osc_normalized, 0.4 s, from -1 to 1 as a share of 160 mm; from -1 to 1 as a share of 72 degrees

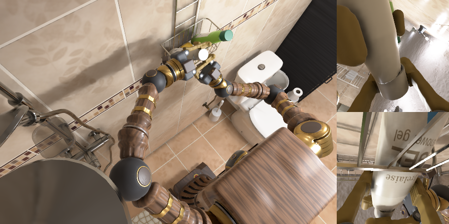R 514 -79 1553, 61 37 70, -26 93 -27, 60. L 467 -101 1600, -4 -100 -4, 74 -6 67, 25. Camera 179 296 2215, 29 -25 -92, -61 -79 2

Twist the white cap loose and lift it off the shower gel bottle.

[0.000, 0.000, 0.000, 0.000, 0.000, 0.000, 0.00, 0.003, -0.005, 0.017, -0.140, -0.002, 0.150, 1.00]
